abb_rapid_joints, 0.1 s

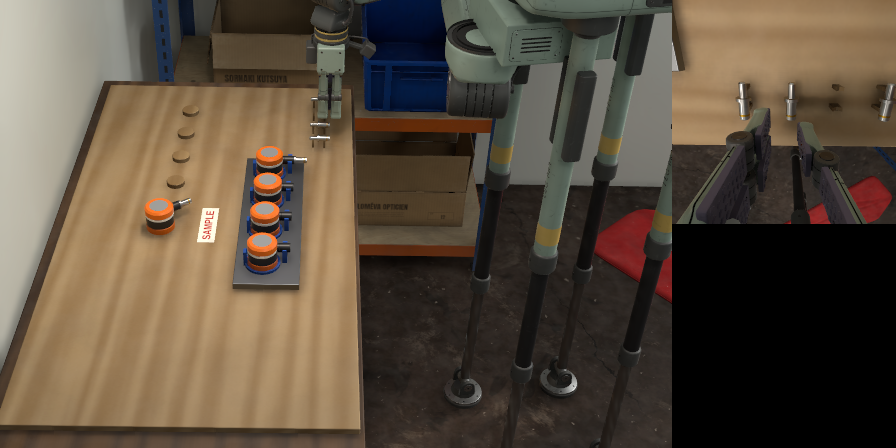R joints 105 99 -67 138 -67 97 -133, 472 -161 882, 1 1 -100, -18 -98 -1, 23. Torso joints 575. Base. Camera 808 1553 1932, -16 -78 -61, -98 19 2
MoveAbsJ [104.9,99.1,-67.1,138.3,-66.7,97.4,-132.5], vmax, fine, tool0;
g_MoveTo 23.4;
Set_torso [575.3];
Set_base [0.0,0.0,0.0];

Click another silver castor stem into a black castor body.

MoveAbsJ [105.9,98.3,-68.2,138.5,-68.1,97.7,-133.8], vmax, fine, tool0;
Set_base [0.0,0.1,0.0];
